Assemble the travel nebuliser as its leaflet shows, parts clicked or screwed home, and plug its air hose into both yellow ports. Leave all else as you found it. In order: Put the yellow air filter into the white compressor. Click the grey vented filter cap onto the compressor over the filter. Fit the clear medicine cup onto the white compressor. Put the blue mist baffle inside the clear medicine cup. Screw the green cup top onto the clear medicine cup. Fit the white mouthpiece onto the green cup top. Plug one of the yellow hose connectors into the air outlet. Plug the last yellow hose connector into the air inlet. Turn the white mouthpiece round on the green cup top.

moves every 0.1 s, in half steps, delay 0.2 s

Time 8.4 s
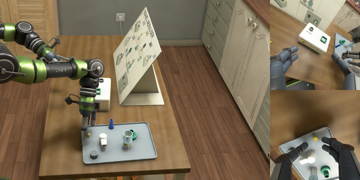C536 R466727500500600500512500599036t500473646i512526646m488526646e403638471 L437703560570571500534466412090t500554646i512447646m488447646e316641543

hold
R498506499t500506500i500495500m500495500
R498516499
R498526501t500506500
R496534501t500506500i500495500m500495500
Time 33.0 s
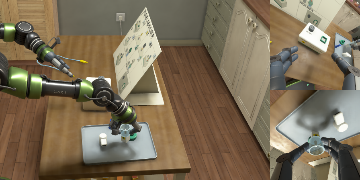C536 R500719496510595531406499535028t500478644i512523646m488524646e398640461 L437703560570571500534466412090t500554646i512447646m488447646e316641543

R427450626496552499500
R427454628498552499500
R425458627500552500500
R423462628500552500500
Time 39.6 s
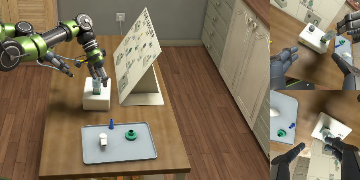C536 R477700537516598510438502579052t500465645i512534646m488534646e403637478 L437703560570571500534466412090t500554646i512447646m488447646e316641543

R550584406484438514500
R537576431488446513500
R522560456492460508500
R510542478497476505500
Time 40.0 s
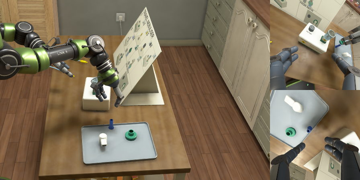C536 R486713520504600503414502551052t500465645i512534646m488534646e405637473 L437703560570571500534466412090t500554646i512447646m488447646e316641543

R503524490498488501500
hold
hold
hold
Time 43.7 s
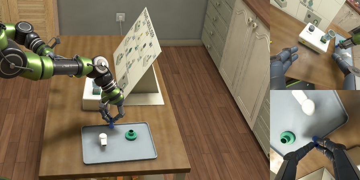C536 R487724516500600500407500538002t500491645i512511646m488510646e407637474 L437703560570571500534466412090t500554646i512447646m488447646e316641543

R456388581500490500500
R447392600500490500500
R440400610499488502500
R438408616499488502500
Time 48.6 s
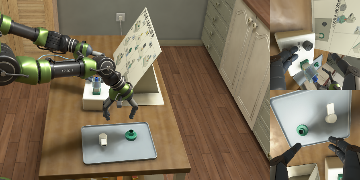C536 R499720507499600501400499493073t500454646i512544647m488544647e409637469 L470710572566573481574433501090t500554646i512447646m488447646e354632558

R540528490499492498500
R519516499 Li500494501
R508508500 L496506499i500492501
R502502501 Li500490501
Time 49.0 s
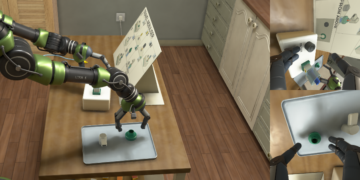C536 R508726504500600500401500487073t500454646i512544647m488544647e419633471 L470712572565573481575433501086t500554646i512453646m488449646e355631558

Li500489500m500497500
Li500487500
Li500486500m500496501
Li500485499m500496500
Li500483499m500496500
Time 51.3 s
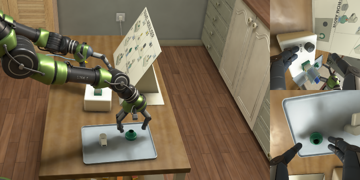C536 R508727504500600500401500487066t500458646i512541647m488541647e420632472 L471711572566573481574433501089t500554646i512450647m488445646e355631558

R494538498t500505500i500495500m500495500 Li500471493m500501500
R496530501t500505500i500495500m500495500 Lm500502500
R496520501t500505500i500495500m500495500 Li500470493
R498510501t500505500i500495500m500495500
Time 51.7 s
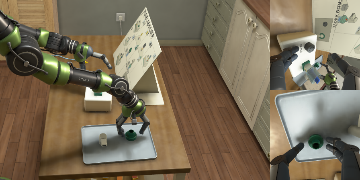C536 R508734504500600500401500487056t500463646i512536647m488536647e424630473 L471711572566573481574433501090t500554646i512449647m488445646e355631558

Rt500505500i500495500m500495500 Li500470493
Rt500506500i500495500m500495500
Rt500506500i500495500m500495500
Rt500506500i500495500m500495500 Li500469493
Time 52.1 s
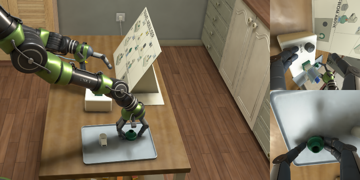C536 R508736504500600500401500487045t500468646i512530647m488530647e426629474 L471711572566573481574433501089t500554646i512449646m488447646e355631558

Rt500502500i500499500m500499500
Rt500505498i500497499m500497499
Rt500508497i500494498m500494498 Li500469492
Rt500510497i500493498m500493498
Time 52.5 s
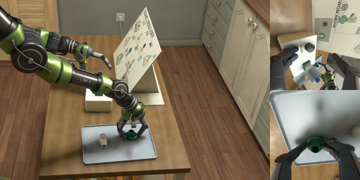C536 R508736504500600500401500487040t500471646i512528647m488528647e426629474 L471711572566573481574433501090t500554646i512448646m488447646e355631558

Rt500509498 Li500469492
Rm500493498 Li500469492
R498494501
R498484501 Li500468492
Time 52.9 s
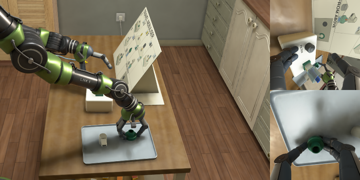C536 R508736504500600500401500487039t500472645i512528646m488528646e426629474 L471711572566573481574433501090t500554646i512448646m488447646e355631558

R495468505500498500500
R488440513500494500500
R475416533500490500500
R453400560500484500500
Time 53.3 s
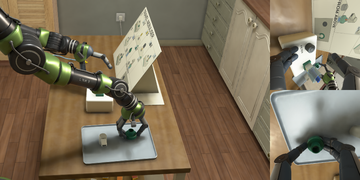C536 R507731504500600500401500486039t500472645i512528646m488528646e421632472 L471711572566573481574433501090t500554646i512447646m488447646e355631558

R434396584500478500500
R421400601500476500500
R413408609500476500500
R410416615500476500500
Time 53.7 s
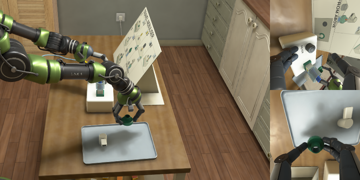C536 R500717513500600500403500477039t500472645i512528646m488528646e409637470 L471710572566573481574433501090t500554646i512447646m488447646e355631558

R409422619499476502500
R406428620499474502500
R412438615501472502500
R421456601502472501500
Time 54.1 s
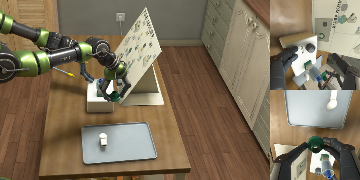C536 R486703532501600500407501464039t500472645i512528646m488528646e402638472 L471710572566573481574433501090t500554646i512447646m488447646e355631558

R438476579502476501500
R460496551500482500500
R478506527499488502500
R491508510
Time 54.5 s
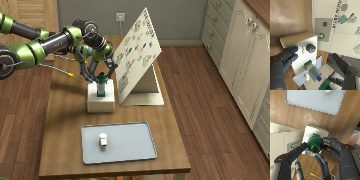C536 R474697548501600500413501451039t500472645i512528646m488528646e400638475 L471710572566573481574433501090t500554646i512447646m488447646e355631558

hold
R500502500502500501500
hold
hold
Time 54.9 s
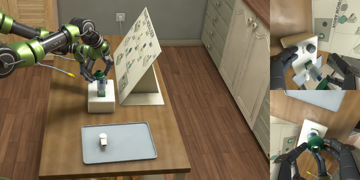C536 R472698550500600500415500448039t500472645i512528646m488528646e400638476 L471710572566573481574433501090t500554646i512447646m488447646e355631558

R505504503495500503500
R509508504493500504500
R509514504493500504500 Li500469492
R504518501
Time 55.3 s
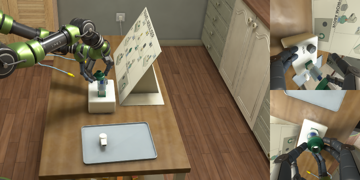C536 R473698550499600500415499448039t500472645i512528646m488528646e402637477 L471710572566573481574433501090t500554646i512447646m488447646e355631558

R502516501
R500514500 Li500469493
R499512502
R498512501
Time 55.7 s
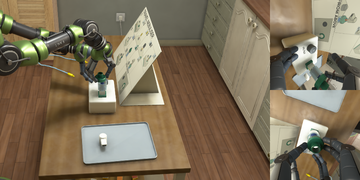C536 R474701550497600497415496448039t500472645i512528646m488528646e403636478 L471710572566573481574433501090t500554646i512447646m488447646e355631558

R498512501
R498510501 Li500469492
hold
hold
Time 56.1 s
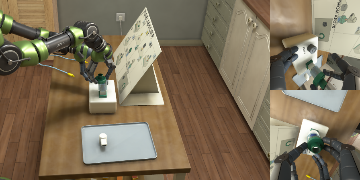C536 R474702550498600497415496448038t500473645i512528646m488528646e403636478 L471710572566573481574433501090t500554646i512447647m488447646e355631558

hold
R498502499
R498498499
Rt500507499i500492499m500492499
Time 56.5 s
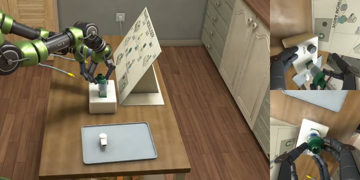C536 R474703550498600497415497448038t500473645i512528646m488528646e403636478 L471710572566573481574433501090t500554646i512447647m488447646e356631558

hold
Li500469491
hold
hold
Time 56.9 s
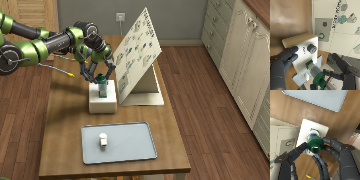C536 R474702550498600497415496448038t500472645i512527647m488528647e403636478 L471710572566573481574433501090t500554646i512447646m488447646e355631558

Li500468491
R499504502
R498506501
hold
R498506499 Li500468492
hold
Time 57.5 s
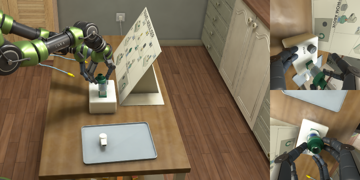C536 R474703550498600497415497448038t500472645i512527647m488528647e403636478 L471710572566573481574433500090t500554646i512447646m488447646e356631558

hold
R500502500
hold
R498502499
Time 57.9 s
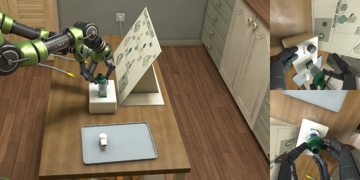C536 R474703550498600497415497448038t500472645i512527647m488528647e403636478 L471710572566573481574433500090t500554646i512447646m488447646e356631558

R496500499
hold
R497500503
hold
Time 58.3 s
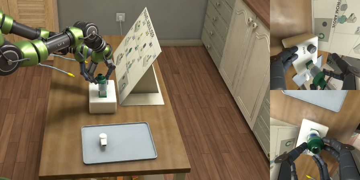C536 R473702550498600497415497448038t500472645i512527647m488528647e403637478 L471710572566573481574433501090t500554646i512447646m488447646e355631558

hold
R497504503
hold
R499506502
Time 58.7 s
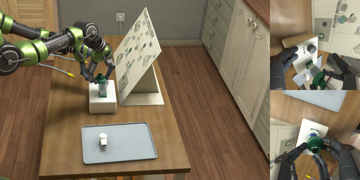C536 R473702550498600497415496448038t500472645i512527647m488528647e403636478 L471710572566573481574433501090t500554646i512447646m488447646e355631558

R499506502 Li500469492
R497506503
R498506501
R496506499
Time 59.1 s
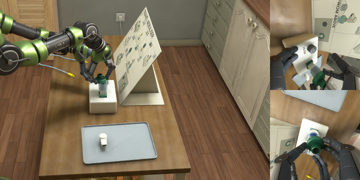C536 R474703550498600497415497448038t500472645i512527647m488528647e403636479 L471710572566573481574433500090t500554646i512447646m488447646e355631558

R496506499
R496508499
hold
R496510501
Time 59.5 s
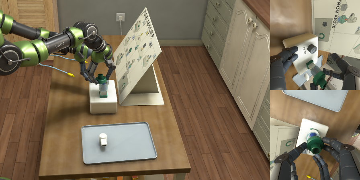C536 R474703550498600497415497448039t500472645i512527647m488527647e403636478 L471710572566573481574433500090t500554646i512447646m488447646e355631558

hold
R496508499
hold
Li500470493
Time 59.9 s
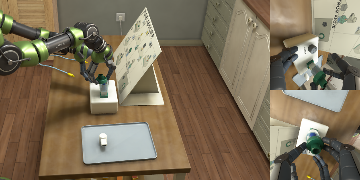C536 R474703550498600497415497448039t500471645i512527646m488527647e403636478 L471710572566573481574433500090t500554646i512447646m488447646e355631558

R494506500498500499500
R494508500
R494508500
R496508499
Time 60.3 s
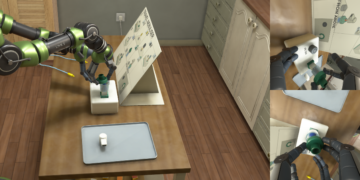C536 R475703550499600497415497448039t500471645i512527646m488526647e403636478 L471710572566573481574433500090t500554646i512446646m488447646e355631558

hold
hold
hold
R494506500 Li500471493
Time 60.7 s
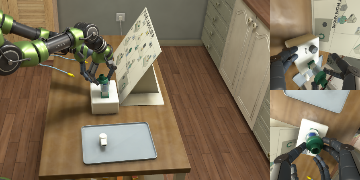C536 R475703549499600497415498448039t500471645i512527646m488526647e403636478 L471710572566573481574433500090t500554646i512446647m488447646e355631558

R496508499
hold
hold
R496504501
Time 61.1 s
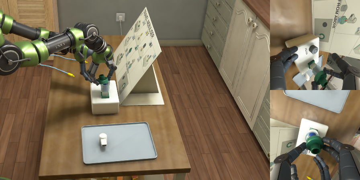C536 R475703549499600497415498448039t500471645i512527647m488526646e403636478 L471710572566573481574433500091t500554646i512446647m488447646e355631558

R496504499 Li500472493
R498504499
R499506498
R499508498500500500500
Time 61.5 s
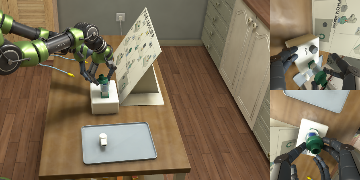C536 R475703549499600497415498448039t500471645i512527647m488526646e403636478 L471710572566573481574433500091t500554646i512446647m488447646e355631558

hold
R498508499 Li500473493
R494504500
R496504499
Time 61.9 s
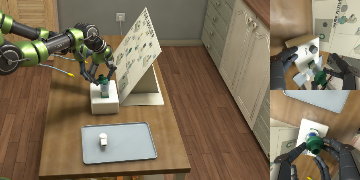C536 R475704549500600497415498448039t500471645i512527647m488526647e403636478 L471710572565573481575433500091t500554646i512446647m488447646e355631558

R499504498
R499506498 Li500474494
R499508498
hold
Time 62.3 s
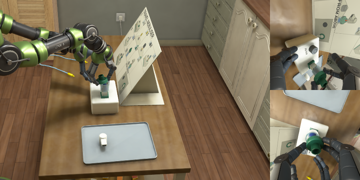C536 R475704549500600497415498448039t500471645i512527647m488526647e403636478 L471710572565573481575433500091t500554646i512446646m488447646e355631558

R498508499 Li500475494
R498506501 Li500475495
R498504501
R498506499
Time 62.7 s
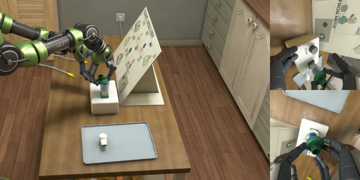C536 R475704549500600497415498448039t500471645i512527647m488526647e403636478 L471710572565573481575433500091t500554646i512446646m488447646e355631558

Li500476495
hold
R498508499
hold
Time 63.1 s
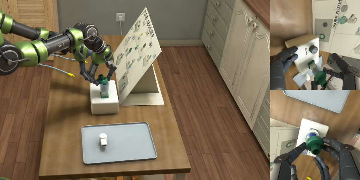C536 R475704549500600497415498448039t500471645i512527647m488526647e403636478 L471710572565573481575434500091t500554646i512446646m488447646e355631558

hold
R498506499500500500500 Li500477496
hold
R500500500 L500500500500500500500
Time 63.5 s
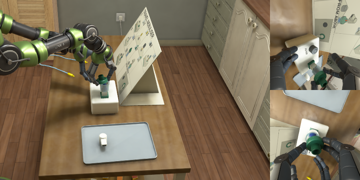C536 R475704550500600497415498448039t500471645i512527647m488526647e403636478 L471710572565573481575433500091t500554646i512446646m488447646e355631558

Li500477496
hold
Li500481496
Li500483496
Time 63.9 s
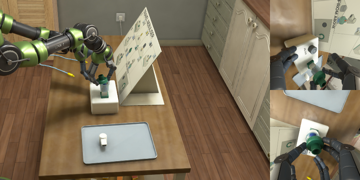C536 R475704550500600497415498448039t500471645i512527647m488527647e403637478 L471710573565574481575434500093t500554646i512442647m488447646e355631558

R498502499500502500500t500510498i500492498m500493498 Li500485496
R502502501500524500500t500516495i500487496m500489496 Li500486496
R503502503501552498500t500520494i500484495m500486496 Li500487496
R507504506499586498500m500486496 Li500488497
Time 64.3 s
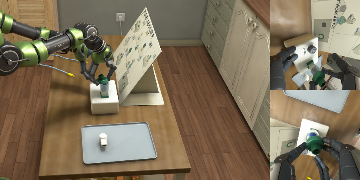C536 R475704550500600497413498450038t500472645i512527646m488526646e403636478 L471710573565574481575434501093t500554646i512441647m488447646e355631558

R511504507499610498500 Li500489497
R513504506499624496500m500486496 Li500490498
R514502502499630496500 Li500491498
R515502500498632493500 Li500492498
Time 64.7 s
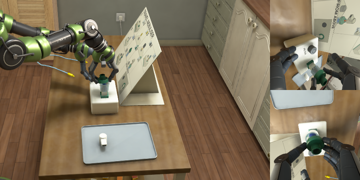C536 R476704551499600497400499501037t500472645i512527646m488526646e407633486 L471710573565574481575434500093t500554646i512442646m488447646e355631558

R516502496497634495500 Li500492499
R514502493497634495500 Li500493499
R513502489497634495500 Li500494499
R511502489497624497500 Li500495500
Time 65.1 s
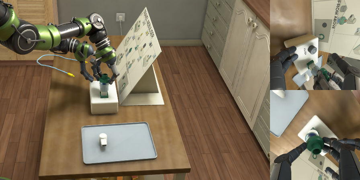C536 R479704551499600498427501568037t500472645i512527646m488526646e416625498 L471710573565574481575434500092t500554646i512443646m488447646e355631558

R507502487497610497500
R506502487499600498500 Li500496500
R502500486499584498500e579386560 Li500496500
Re559410544 Li500497500
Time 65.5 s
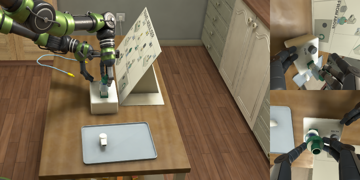C536 R481704549500600497482503598037t500472645i512527646m488525646e428611508 L471710573565574481575434500092t500554646i512444646m488447646e355631558

R496500491500528500500 Li500497500
Li500498500
hold
Li500498500
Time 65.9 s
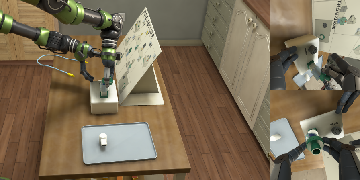C536 R481704549500600497506503600037t500472645i512527646m488525646e435600514 L471710573565574481575434500091t500554646i512445646m488447646e355631558

hold
Li500498500
R495498497e497510495 L497498497
R495496497e488530484 L497492497i500498500
R495490497500500500500e478546475 L497486497i500499500
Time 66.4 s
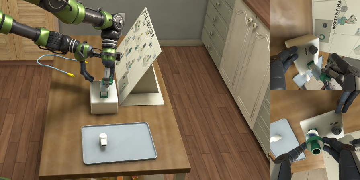C536 R481704549500600497506503600037t500472645i512527646m488525646e435600514 L471710573565574481575434500091t500554646i512446646m488447646e355631558

R495486495500496500500e472552472 L497478497
R495480495500488500500e472548472 L497474497i500502500
R495476497500478500500e470542473 L496472499
R495476497500468500500e467540475 L498474499i500502500
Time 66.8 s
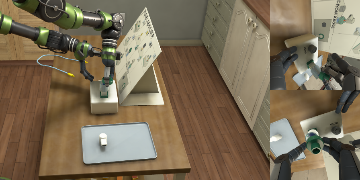C536 R481703548500600497504503600037t500472645i512527646m488525646e430609509 L471708573565573481575434500091t500554646i512445646m488447646e352633557

R497478497501460498500e467540475 L498480499
R497482497500456500500
R497486497500458500500
R497490497500466500500 L498496499
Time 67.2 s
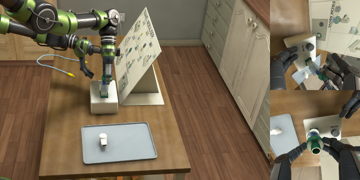C536 R481699548500600497484503599037t500472645i512527646m488525646e425616505 L471705573565573481575434500090t500554646i512446646m488447646e350634556

hold
R498496499501490498500
hold
hold
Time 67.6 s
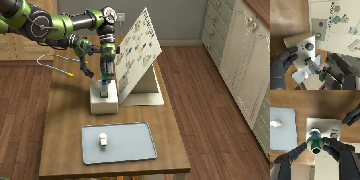C536 R481698548501600497469503595037t500472645i512527646m488525646e422620502 L471704573565573481575434500090t500554646i512446646m488447646e350634556

R499500498
hold
hold
L497498497
R497500495 L497496497
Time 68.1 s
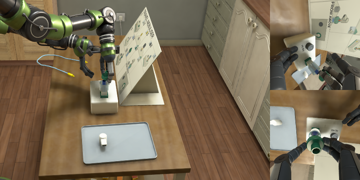C536 R481698548501600497469503595037t500472645i512527646m488525646e421620502 L471705573565573481575434500090t500554646i512446646m488447646e350634556

hold
hold
hold
R499498498502492501500 L497498503
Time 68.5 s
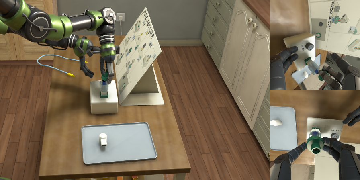C536 R481698548501600497469503595037t500472645i512527646m488525646e421620502 L471704572565573481575434500090t500554646i512446646m488447646e349634556

R497498497502482501500 L498498508
R497498497506466502500 L498500516502498501500
R494498498508450502500 L498502524504496501500
R492500498510434501500 L500506531506494502500
R492500498510422501500 L501512535506494502500
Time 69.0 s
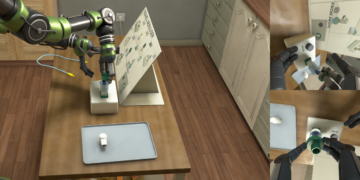C536 R481698548501600499458501591037t500472645i512527646m488525646e418624498 L471705574565574482575434500090t500554646i512446646m488447646e350634557

R492500498512414501500 L502520532508494502500
R494500498512412501500 L502530525508494502500
R495500497513410499500 L502536517508492500500
R495500497513410499500 L502540509508492500500
